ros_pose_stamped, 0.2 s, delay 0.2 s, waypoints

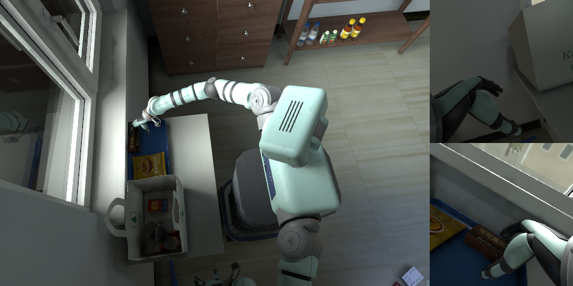R 618 -363 68, 16 33 -93, 99 -1 17, 72, tips 13 -3 104, 18 81 105, 3 82 105. L 356 317 67, 29 -41 -87, -95 -24 -21, 72, tips 13 3 105, 18 -82 106, 3 -81 105. Base. Camera 302 219 1277, -4 -37 -93, -99 12 0
right_pose: {position: {x: 0.6183, y: -0.3634, z: 0.0682}, orientation: {x: -0.689, y: -0.700, z: -0.177, w: 0.057}}
right_gripper: {position: 0.0719}
right_thumb: {thumb_x: 0.0130, thumb_y: -0.0032, thumb_z: 0.1044}
right_index: {index_x: 0.0180, index_y: 0.0811, index_z: 0.1051}
right_middle: {middle_x: 0.0034, middle_y: 0.0816, middle_z: 0.1050}
left_pose: {position: {x: 0.3557, y: 0.3174, z: 0.0667}, orientation: {x: 0.746, y: -0.614, z: 0.249, w: 0.067}}
left_gripper: {position: 0.0721}
left_thumb: {thumb_x: 0.0131, thumb_y: 0.0031, thumb_z: 0.1047}
left_index: {index_x: 0.0177, index_y: -0.0816, index_z: 0.1057}
left_middle: {middle_x: 0.0035, middle_y: -0.0814, middle_z: 0.1054}
base: {forward: 0.0000, left: 0.0000, turn_left: 0.000}

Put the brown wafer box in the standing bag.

right_pose: {position: {x: 0.6415, y: -0.3615, z: 0.0578}, orientation: {x: -0.690, y: -0.700, z: -0.177, w: 0.055}}
right_gripper: {position: 0.0716}
right_thumb: {thumb_x: 0.0130, thumb_y: -0.0023, thumb_z: 0.1044}
right_index: {index_x: 0.0180, index_y: 0.0812, index_z: 0.1051}
right_middle: {middle_x: 0.0035, middle_y: 0.0811, middle_z: 0.1051}
left_pose: {position: {x: 0.3559, y: 0.3176, z: 0.0666}, orientation: {x: 0.746, y: -0.614, z: 0.250, w: 0.068}}
left_gripper: {position: 0.0731}
left_thumb: {thumb_x: 0.0131, thumb_y: 0.0036, thumb_z: 0.1047}
left_index: {index_x: 0.0176, index_y: -0.0811, index_z: 0.1055}
left_middle: {middle_x: 0.0035, middle_y: -0.0815, middle_z: 0.1054}
base: {forward: 0.0002, left: 0.0009, turn_left: 0.000}
